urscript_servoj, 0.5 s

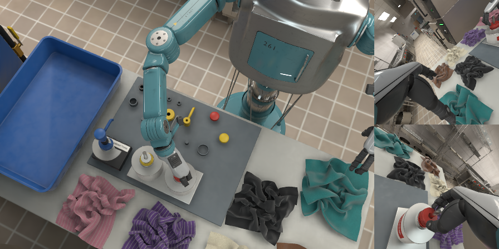R joints 81 26 -77 55 97 -59 -36, 620 -145 1069, 0 0 -100, 53 85 -1, 33, tips 15 23 124, 24 71 126, 6 71 125. L joints 85 80 -54 134 79 -89 52, 381 318 1244, 0 0 -100, -100 0 0, 96, tips 15 12 123, 21 -106 124, 4 -106 125. Torso joints 423. Base. Camera 868 -6 2198, -34 -16 -93, -43 90 0
servoj([1.4154, 0.4460, -1.3431, 0.9516, 1.6957, -1.0289, -0.6240]) # right
rq_move(167) # right
set_thumb([0.015, 0.023, 0.124]) # right
set_index([0.024, 0.071, 0.126]) # right
set_middle([0.006, 0.071, 0.125]) # right
servoj([1.4887, 1.4012, -0.9416, 2.3408, 1.3853, -1.5517, 0.9020]) # left
rq_move(0) # left
set_thumb([0.015, 0.012, 0.123]) # left
set_index([0.021, -0.106, 0.124]) # left
set_middle([0.004, -0.106, 0.125]) # left
set_torso([0.423])
set_base([0.000, 0.000, 0.0000])

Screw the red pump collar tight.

servoj([1.3905, 0.3886, -1.3133, 0.8180, 1.7548, -1.0733, -0.8246]) # right
servoj([1.4891, 1.3945, -0.9427, 2.3367, 1.3828, -1.5547, 0.9027]) # left
set_base([0.000, 0.000, 0.0001])
